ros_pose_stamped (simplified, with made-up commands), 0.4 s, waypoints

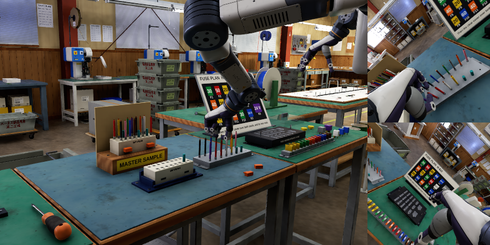R 356 -471 322, 0 0 -100, 100 0 0, 96, tips 15 -12 123, 21 106 124, 4 106 125, -13 107 122, -28 104 102. L 524 13 90, 7 -3 -100, -97 23 -7, 6, tips 17 -32 106, 18 -62 108, 6 -44 74, -10 -40 66, -21 -39 60. Base. Camera -24 963 372, 58 -79 -20, -80 -59 2
right_pose: {position: {x: 0.3560, y: -0.4710, z: 0.3218}, orientation: {x: 0.707, y: 0.707, z: -0.001, w: 0.001}}
right_gripper: {position: 0.0960}
right_thumb: {thumb_x: 0.0149, thumb_y: -0.0120, thumb_z: 0.1231}
right_index: {index_x: 0.0211, index_y: 0.1056, index_z: 0.1242}
right_middle: {middle_x: 0.0039, middle_y: 0.1063, middle_z: 0.1253}
right_ring: {ring_x: -0.0126, ring_y: 0.1067, ring_z: 0.1216}
right_little: {little_x: -0.0281, little_y: 0.1044, little_z: 0.1022}
left_pose: {position: {x: 0.5236, y: 0.0129, z: 0.0897}, orientation: {x: -0.618, y: 0.785, z: -0.033, w: 0.018}}
left_gripper: {position: 0.0060}
left_thumb: {thumb_x: 0.0172, thumb_y: -0.0318, thumb_z: 0.1060}
left_index: {index_x: 0.0178, index_y: -0.0622, index_z: 0.1082}
left_middle: {middle_x: 0.0064, middle_y: -0.0435, middle_z: 0.0741}
left_ring: {ring_x: -0.0097, ring_y: -0.0400, ring_z: 0.0661}
left_little: {little_x: -0.0211, little_y: -0.0388, little_z: 0.0600}
base: {forward: 0.0000, left: 0.0000, turn_left: 0.000}

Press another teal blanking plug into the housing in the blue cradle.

right_pose: {position: {x: 0.3561, y: -0.4712, z: 0.3216}, orientation: {x: 0.708, y: 0.707, z: 0.000, w: 0.000}}
left_pose: {position: {x: 0.5107, y: -0.0873, z: 0.0860}, orientation: {x: -0.552, y: 0.833, z: -0.034, w: 0.018}}
left_gripper: {position: 0.0061}
left_thumb: {thumb_x: 0.0172, thumb_y: -0.0318, thumb_z: 0.1069}
left_index: {index_x: 0.0178, index_y: -0.0616, index_z: 0.1081}
left_middle: {middle_x: 0.0063, middle_y: -0.0437, middle_z: 0.0745}
left_ring: {ring_x: -0.0098, ring_y: -0.0402, ring_z: 0.0657}
left_little: {little_x: -0.0209, little_y: -0.0387, little_z: 0.0599}
base: {forward: 0.0000, left: -0.0001, turn_left: 0.000}
